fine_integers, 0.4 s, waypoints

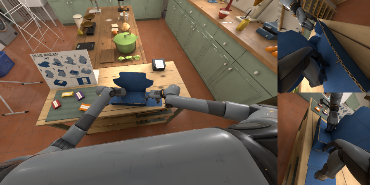R 431 -165 822, 7 -2 -100, 51 86 1, 48, tips 17 2 124, 27 89 125, 6 44 75, -13 41 67. L 530 73 799, 42 -1 -91, 2 100 0, 0, tips 15 -32 107, 24 -46 107, 6 -47 66, -14 -43 56. Head -8 59. Camera 114 -10 1494, 51 -7 -85, -14 -99 0
43052,-16481,82228,8171,29589,-66,4818,1696,189,12352,2745,8945,12497,560,4369,7458,-1312,4052,6714,52992,7260,79885,194,27040,-92,0,1494,-3231,10656,2389,-4622,10678,560,-4727,6639,-1357,-4296,5631,-1400,10267

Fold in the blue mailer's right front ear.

41924,-11569,81060,7529,31080,1226,4876,1637,226,12296,2745,9091,12492,560,4371,7404,-1314,4051,6723,52867,7412,78569,293,27210,-76,0,2114,-5787,9302,2289,-2758,8990,560,-4625,6600,-1338,-4306,5633,-1400,10267
